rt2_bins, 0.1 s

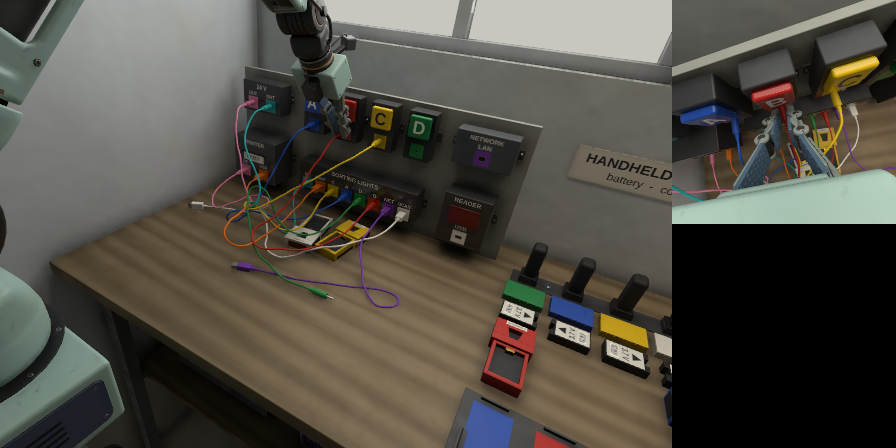R 744 46 1034, 57 0 -82, 0 -100 0, 11. Base. Camera -11 -394 1307, 75 42 -52, 53 -84 8

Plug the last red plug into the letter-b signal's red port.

0 128 128 128 128 128 128 214 128 128 128
